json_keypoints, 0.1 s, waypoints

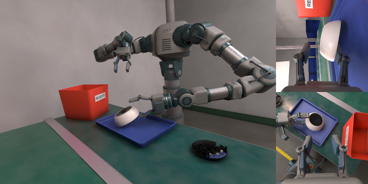R 401 23 240, 45 45 -77, 70 -71 0, 50. L 443 178 75, 77 -62 -17, -15 9 -99, 59. Camera 768 681 264, -56 -80 -19, -81 58 -6
{"right": {"points": [347.0, -31.3, 332.2, 376.3, 47.6, 239.7, 425.9, -2.3, 239.5]}, "left": {"points": [351.4, 252.1, 95.5, 437.6, 181.2, 36.3, 449.1, 174.2, 114.2]}}

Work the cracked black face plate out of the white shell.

{"right": {"points": [348.0, -29.9, 332.2, 377.3, 48.4, 239.2, 426.8, -1.7, 239.2]}, "left": {"points": [354.1, 249.6, 97.0, 436.7, 183.2, 22.3, 454.0, 169.7, 117.9]}}
